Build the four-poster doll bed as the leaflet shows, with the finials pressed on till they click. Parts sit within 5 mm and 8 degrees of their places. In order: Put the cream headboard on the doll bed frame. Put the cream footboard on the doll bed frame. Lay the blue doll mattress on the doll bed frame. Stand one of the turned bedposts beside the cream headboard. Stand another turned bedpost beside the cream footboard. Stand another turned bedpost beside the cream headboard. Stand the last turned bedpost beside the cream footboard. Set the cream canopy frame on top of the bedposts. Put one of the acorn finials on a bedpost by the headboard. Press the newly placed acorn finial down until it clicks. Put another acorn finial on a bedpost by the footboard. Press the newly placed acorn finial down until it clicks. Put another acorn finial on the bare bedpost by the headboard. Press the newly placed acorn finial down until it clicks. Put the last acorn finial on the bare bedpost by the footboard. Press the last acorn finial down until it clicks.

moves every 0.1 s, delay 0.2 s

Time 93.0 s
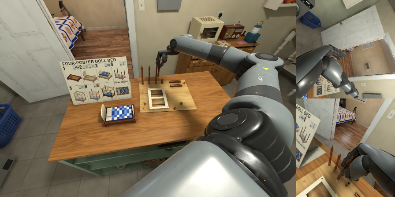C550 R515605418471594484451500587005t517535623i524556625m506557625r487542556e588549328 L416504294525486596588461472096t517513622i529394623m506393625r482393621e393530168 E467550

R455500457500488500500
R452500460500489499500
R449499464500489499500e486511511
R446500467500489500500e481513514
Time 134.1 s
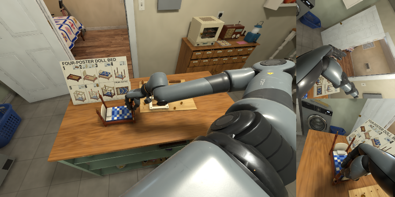C550 R478620345484597483411493545003t517537623i524554624m506559625r486543557e593552323 L416503294525486596588461472096t517513622i529394623m506393625r482393621e393530168 E467550

R500503498505500500500m500492496
R500503499505500500500
R500503499504500500500
R500503499
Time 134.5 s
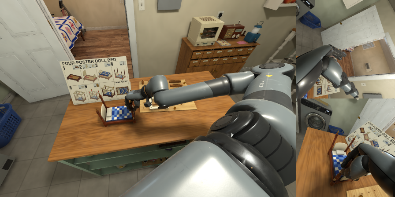C550 R478622344484598490411490544003t517537623i524554624m506559624r486543557e594555322 L416503294525486596588461472096t517513622i529394623m506393625r482393621e393530168 E467550

R500505500
R500505500
R500505500
R500505500
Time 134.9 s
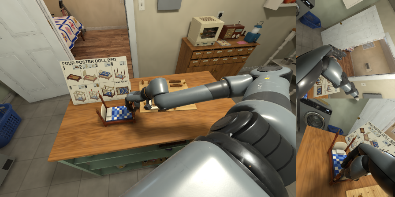C550 R478623344484598492411489544003t517537623i524554624m506559624r486543557e594557322 L416503294525486596588461472096t517513622i529394623m506393625r482393621e393530168 E467550

R500505500
R500505500
R500506500
R500506500
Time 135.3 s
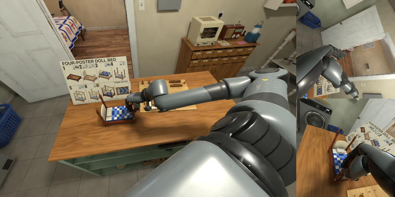C550 R478626344484598492411489544003t517537623i524554624m506559624r486543557e594559322 L416503294525486596588461472096t517513622i529394623m506393625r482393621e393530168 E467550

R500505500
R500505500
R500505500
R500505500
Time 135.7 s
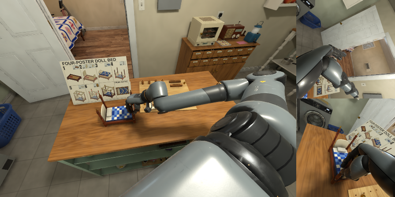C550 R478628344484598492411489544003t517537623i524554624m506559624r486543557e593561321 L416503294525486596588461472096t517513622i529394623m506393625r482393621e393530168 E467550

R500505500
R500505500
R500505500
R500504500
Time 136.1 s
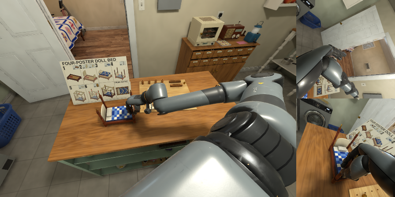C550 R478631344484598492411489544003t517537623i524554624m506559624r486543557e593563321 L416503294525486596588461472096t517513622i529394623m506393625r482393621e393530168 E467550

hold
R500500500
hold
R500500500
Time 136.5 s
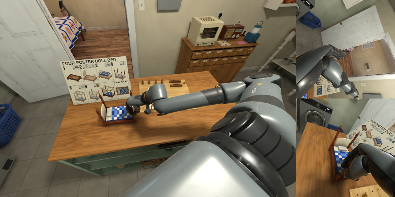C550 R478631344484598492411489544003t517537623i524554624m506559624r486543557e593563321 L416503294525486596588461472096t517513622i529394623m506393625r482393621e393530168 E467550

hold
hold
hold
R501500500t500504499i500499500m500497498
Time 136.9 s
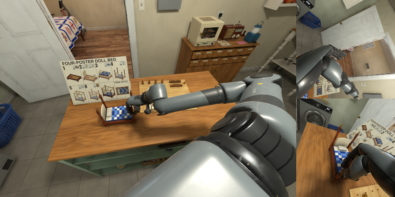C550 R478631344484598492411489544003t517537623i524554624m506559624r486543557e593563321 L416503294525486596588461472096t517513622i529394623m506393625r482393621e393530168 E467550

R501500501t500501500i500499500m500499500
Rt500499500i500501500m500501500
R500499501t500498500i500502500m500501500
R500499501t500498500i500503500m500502500
R501498502t500497500i500504500m500502500
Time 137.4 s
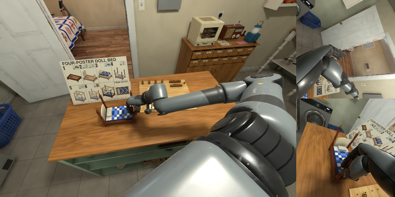C550 R478631345484598492411489544005t517535623i524554624m506561625r486543557e593563321 L416503294525486596588461472096t517513622i529394623m506393625r482393621e393530168 E467550

R504495507t500491500i501511500m500508500r500499504
R506490513t500488500i501515500m500511500r500499505
R511485522500503499500i501513500m500508500r500499505
R516483529501508498500t500494500m500504500r500499505
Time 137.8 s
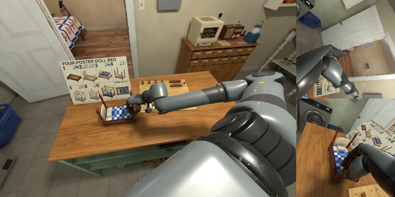C550 R480629347484598492411489544017t517530623i525562624m506566625r487542558e594559322 L416503294525486596588461472096t517513622i529394623m506393625r482393621e393530168 E467550

R522486535501516497500r500499505
R527492539501523496500r500499504
R530498540501526496500
R532505539501526496500
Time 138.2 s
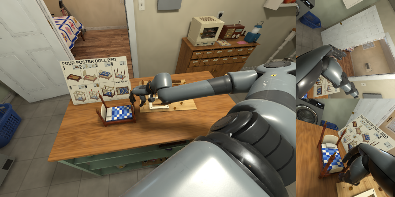C550 R488623360486599495420491559033t517522623i526572624m506572625r487541565e596551320 L416503294525486596588461472096t517513622i529394623m506393625r482393621e393530168 E467550

R534512537501526495500
R533517535500527495500
R531522533499527495500e496519502
R529528531499526495500e493524504
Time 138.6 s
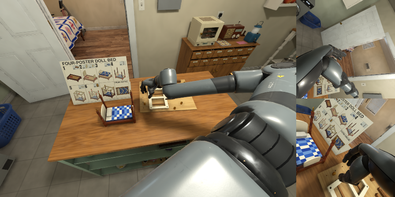C550 R501625375491600500444495583034t517522623i526572624m506572625r487541566e598552318 L416503294525486596588461472096t517513622i529394623m506393625r482393621e393530168 E467550

R524535526499525496500
R518540520499522496500
R511535511500514497500
R504528504500507498500
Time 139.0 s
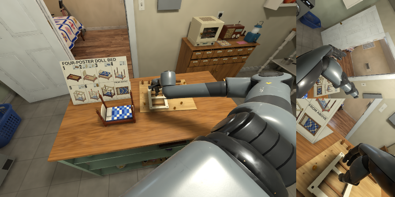C550 R515638390498600500485500599034t517522623i526572624m506572625r487541566e593566320 L416503294525486596588461472096t517513622i529394623m506393625r482393621e393530168 E467550

R501516500
hold
hold
hold
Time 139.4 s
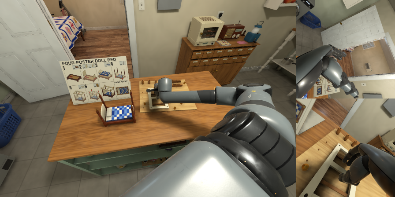C550 R517648392500600500495500600034t517522623i526572624m506572625r487541566e591572319 L416503294525486596588461472096t517513622i529394623m506393625r482393621e393530168 E467550

hold
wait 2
R500501501
hold
R500500500
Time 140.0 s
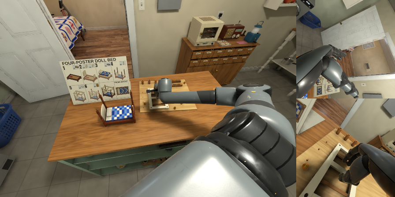C550 R517648392500600500495500600034t517522623i526572624m506572625r487541566e591572320 L416503294525486596588461472096t517513622i529394623m506393625r482393621e393530168 E467550

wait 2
R502501501t500505500i500496500m500495500
R503503501
R503506501t500505500i500496500m500495500
R502507501t500504500i500496500m500495500
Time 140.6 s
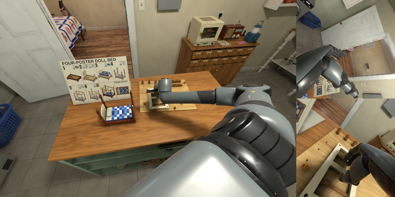C550 R518649392500600500495500600030t517524623i526571624m506570625r487541566e591572319 L416503294525486596588461472096t517513622i529394623m506393625r482393621e393530168 E467550

R502507501t500504500i500496500m500495500
R501507501i500496500m500495500
R500507500t500504500i500496500m500495500
R500505500t500504500i500496500m500495500
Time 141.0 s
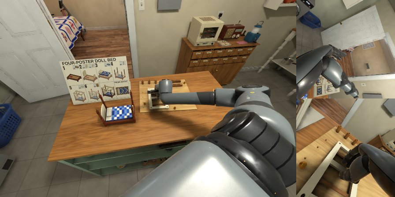C550 R519652392500600500495500600019t517529623i525566624m506563625r487541566e591574319 L416503294525486596588461472096t517513622i529394623m506393625r482393621e393530168 E467550

R500504500t500504500i500496500m500501500
Rt500499500i500496500m500501499
R500501500i500496500
Rt501505499i500499500m500496499
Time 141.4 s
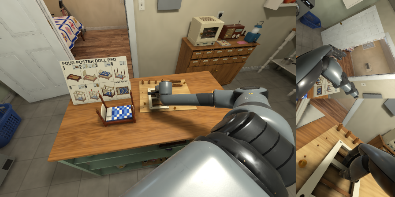C550 R518654393500600500495500600014t517531624i525561625m506561625r487541566e590575319 L416503294525486596588461472096t517513622i529394623m506393625r482393621e393530168 E467550

Rt501514496i500497498m500493498r500500498
Rt502521494i500494497m500490497r500500497
Ri499492497
Rm500491496r500500497
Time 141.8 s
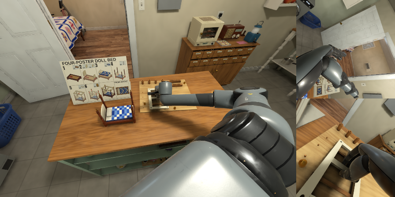C550 R519654393500600500495500600011t517533623i525561624m506560624r487541565e590575319 L416503294525486596588461472096t517513622i529394623m506393625r482393621e393530168 E467550

Rt502517494r500500497
hold
Rr500500497
hold
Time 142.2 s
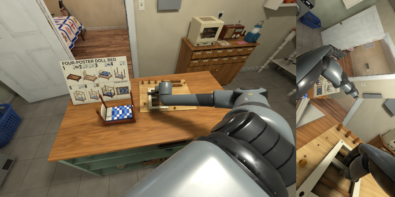C550 R519654393500600500495500600011t517533623i525561624m506560624r487541561e590575319 L416503294525486596588461472096t517513622i529394623m506393625r482393621e393530168 E467550

R500498500
R500490500m500491496r500501498
R500479499500499500500e505483503
R498464498500494500500
R494453496500487500500t501517494r500501498
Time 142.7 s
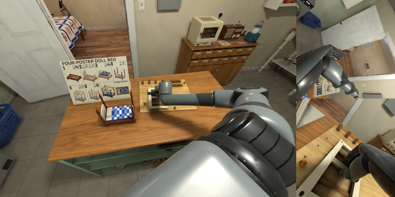C550 R518651392500600500495500600011t517533623i525561624m506560624r487541558e591572319 L416503294525486596588461472096t517513622i529394623m506393625r482393621e393530168 E467550

R489450493500481500500
R484451490500476500500
R478455488499474500500
R473457485499474500500
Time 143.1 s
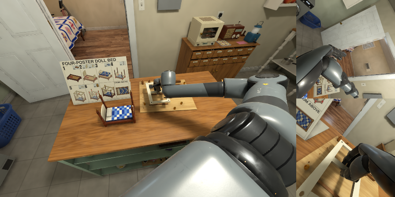C550 R515632390500600501473499596011t517533623i525561624m506560624r486542556e596556320 L416504294525486596588461472096t517513622i529394623m506393625r482393621e393530168 E467550

R469461483500474500500
R466466481500474500500
R462469479500474500500
R461473478500474500500
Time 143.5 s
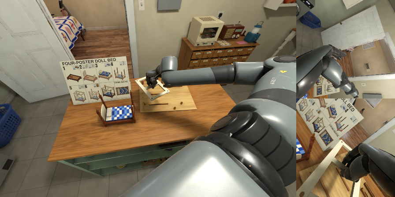C550 R502614383500600500437500578011t517533623i525561624m506560624r486542556e595546322 L416504294525486596588461472096t517513622i529394623m506393625r482393621e393530168 E467550

R459476477500474500500
R458478477500474500500
R457482476500475500500
R456485476500474500500
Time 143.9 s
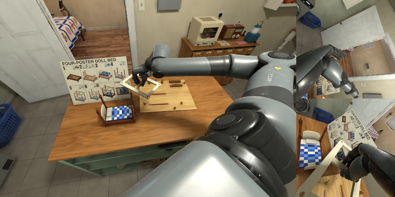C550 R484602373500600501412500547011t517533623i525561624m506560624r486542556e587550328 L416504294525486596588461472096t517513622i529394623m506393625r482393621e393530168 E467550

R456491476500474500500
R456499475500475500500
R462516478500478500500
R471530483500483500500
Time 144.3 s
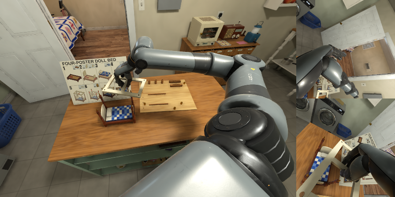C550 R465597363500600501400500509011t517533623i525561624m506560624r486542556e572558337 L416504294525486596588461472096t517513622i529394623m506393625r482393621e393530168 E467550

R484532490500490500500
R494524497500496501500
R500513499e498503500
R501503500
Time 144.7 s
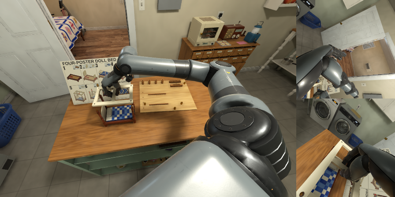C550 R454609356501600500401501487011t517533623i525561624m506560624r486542556e564565339 L416504294525486596588461472096t517513622i529394623m506393625r482393621e393530168 E467550

hold
hold
R500500500
R500501499500499500500
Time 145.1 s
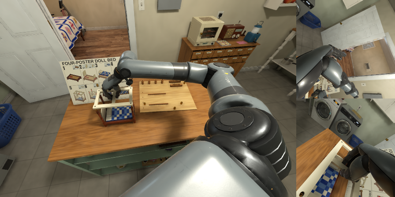C550 R454611356500600500401500487011t517533623i525561624m506560624r486542556e564565339 L416503294525486596588461472096t517513622i529394623m506393625r482393621e393530168 E467550

R500501498500497501500
R500501498500497501500m500490495
R499501498500498501500
R499503499
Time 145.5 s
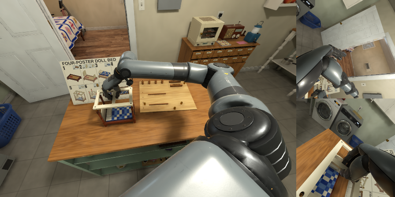C550 R454611356499600500401499484011t517533623i525561624m506560624r486542556e564565339 L416503294525486596588461472096t517513622i529394623m506393625r482393621e393530168 E467550

R500505500
R501506500
R500505500
R500505500
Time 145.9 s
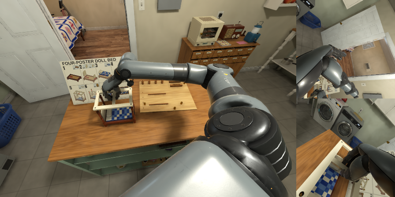C550 R454613356498600500401498483011t517533623i525561624m506560624r486542556e564566339 L416503294525486596588461472096t517513622i529394623m506393625r482393621e393530168 E467550

R500505499
R500505499
R500504500
R500505500
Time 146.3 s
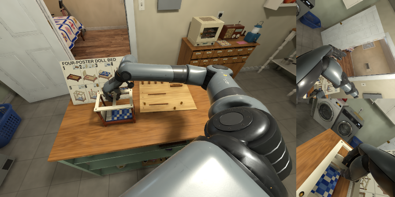C550 R453615356498600500401498483011t517533623i525561624m506560624r486542556e564567339 L416503294525486596588461472096t517513622i529394623m506393625r482393621e393530168 E467550

R500505500
R500505500
R500506500
R500500500
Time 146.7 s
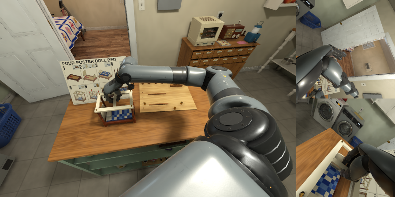C550 R453617356498600501401498483010t517533623i525561624m506560624r486542556e564568338 L416503294525486596588461472096t517513622i529394623m506393625r482393621e393530168 E467550

hold
R500500501
hold
hold
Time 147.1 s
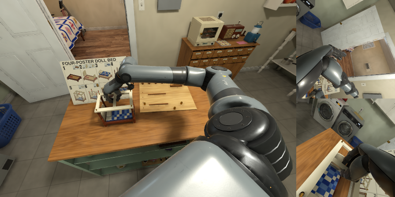C550 R453617356498600500401498483011t517533623i525560624m506559624r486542556e564568338 L416503294525486596588461472096t517513622i529394623m506393625r482393621e393530168 E467550

hold
Rt501513496i500494498m500492497
R500499500t500505499i500498499m500497499
Rt500499500i500501500m500501500
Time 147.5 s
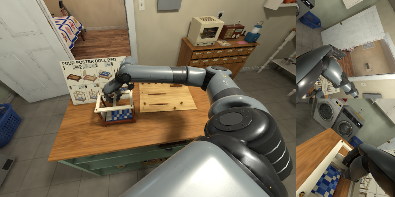C550 R453617356498600500401499483011t517532623i525561624m506560624r486542556e564568338 L416503294525486596588461472096t517513622i529394623m506393625r482393621e393530168 E467550

R500498500t500499500i500501500
Rt500498500i500502500m500502500
R500497500t500498500i500502500m500502500
R500491500t500495500i500505500m500505500r500500501
R502483500t500493500i501508500m500508500r500499505
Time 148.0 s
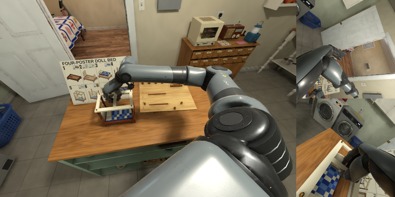C550 R453616356498600500401498483016t516530624i525563624m506562624r486542556e564568338 L416503294525486596588461472096t517513622i529394623m506393625r482393621e393530168 E467550

R511478502500499500500m500508500r500497506
R522477505r500498507
R538485509500497500500r500499506
R552495512500495500500
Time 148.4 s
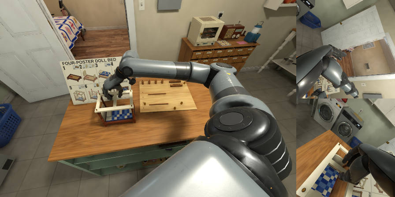C550 R458607357498600501402498482030t516523624i526570624m506571624r487540562e568563338 L416503294525486596588461472096t517513622i529394623m506393625r482393621e393530168 E467550

R558504514499495499500
R559508514499494499500r500500501
R557511513499494499500
R556512513499494499500
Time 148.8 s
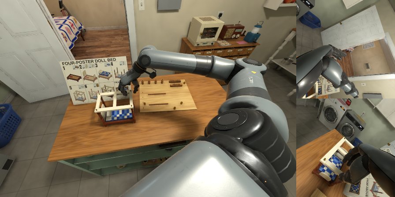C550 R482607362498600501403498474031t516523624i526571624m506571624r487540566e584555330 L416503294525486596588461472096t517513622i529394623m506393625r482393621e393530168 E467550

R558513514499494499500e521478483
R559513514499493499500
R558513514500493498500
R557513514500494498500
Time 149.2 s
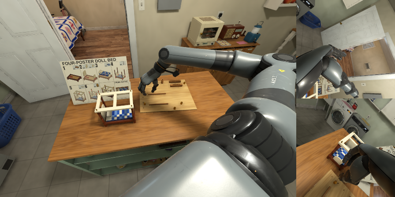C550 R507612368498600500406498465032t516523624i526571624m506571624r487540566e594546322 L416504294525486596588461472096t517513622i529394623m506393625r482393621e393530168 E467550

R558514514499494499500
R558515513499494499500
R557518513499494499500
R555522513499494499500
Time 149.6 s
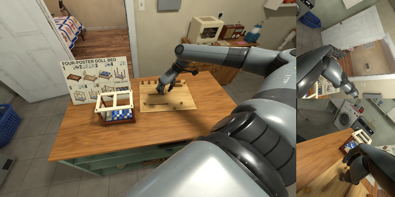C550 R532618373499600500410499457032t516523624i526571624m506571624r487540566e598542318 L416504294525486596588461472096t517513622i529394623m506393625r482393621e393530168 E467550

R550529511500494499500
R545535510500494498500
R535542508500494498500e495529505
R525545506500496499500e492531506
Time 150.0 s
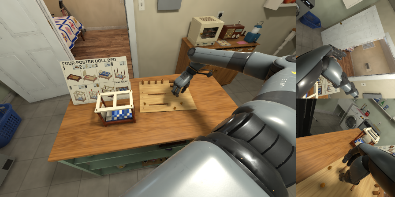C550 R552628378499600500414499450032t516523624i526571624m506571624r487540566e598546317 L416504294525486596588461472096t517513622i529394623m506393625r482393621e393530168 E467550

R514539504500498499500e491526506
R505528501
R501514500
R500504500
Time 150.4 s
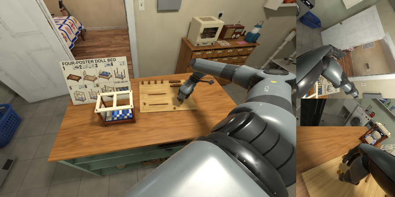C550 R562647380500600499416499445032t516523624i526571624m506571624r487540566e595560320 L416504294525486596588461472096t517513622i529394623m506393625r482393621e393530167 E467550

hold
hold
R497502500t501503500i500499500m500497500
R495504501t501505500i500496500m500495500
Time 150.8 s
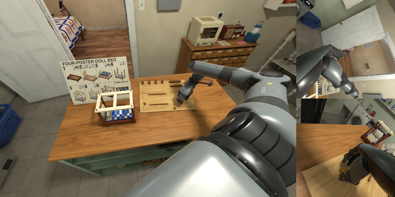C550 R562648380500600500416500445032t516523624i526571624m506571624r487540566e594561320 L416504294525486596588461472096t517513622i529394623m506393625r482393621e393530168 E467550

R495505501t500505500
R496506501t500505500i500496500m500495500
R497507500t500504500i500496500m500495500
R498507500t500504500i500496500m500495500
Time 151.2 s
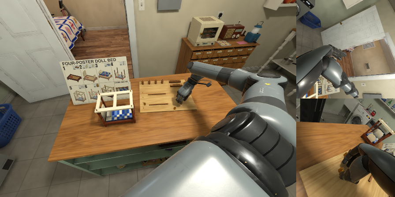C550 R560650381500600500416500445022t517528624i525567624m506566624r487540566e593563321 L416504294525486596588461472096t517513622i529394623m506393625r482393621e393530168 E467550

R499507500t500504500i500496500m500495500
R500506500t500504500i500496500m500495500
R500504500t500499500i500496500m500495500
R500502500i500496500m500495500
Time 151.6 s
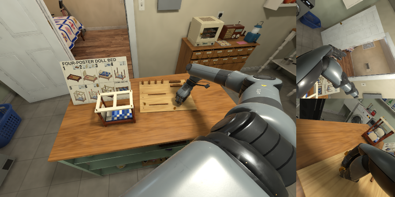C550 R559653381500600500416500446012t517533624i525562624m506560625r487540566e592565321 L416504294525486596588461472096t517513622i529394623m506393625r482393621e393530168 E467550

Rt500498500i500501500m500495500
Rm500495500
Rt500504499i500499499m500499499
Rt501510498i500494499m500498498r500500499
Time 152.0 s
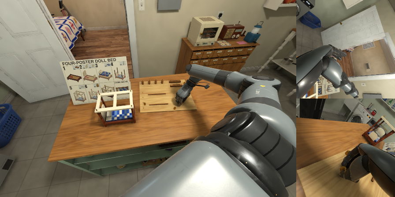C550 R559654381500600500416500446011t517530624i525562624m506554625r487540566e592565321 L416504294525486596588461472096t517513622i529394623m506393625r482393621e393530168 E467550

Rt501512497i499493499m500497498r500500497
Rt501508498i500495499m500498499
Rt501508498i499493498m500498499r500500497
Rm500498499r500500497
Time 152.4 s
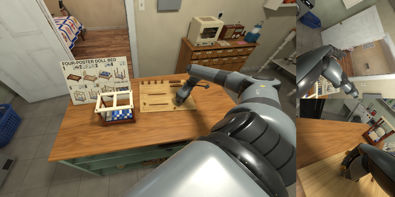C550 R559654381500600500416500446006t517534623i525561625m506552623r487540564e592565321 L416504294525486596588461472096t517513622i529394623m506393625r482393621e393530168 E467550

Rt501510497i499492498m500497499
Ri499491497r500500497
R500498500t502511497r500500497
R500491500t502511497
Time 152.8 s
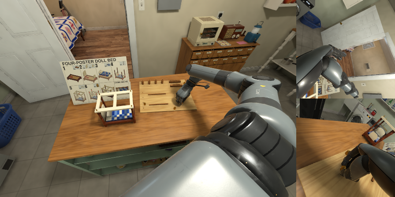C550 R559654381500600500416500446005t516535623i525560625m506552623r487540561e592565321 L416504294525486596588461472096t517513622i529394623m506393625r482393621e393530168 E467550

R499480500t503512496i499491497r500501498
R495466499
R489454498i499490497r500501499
R477451497t502513496m500497499r500501499
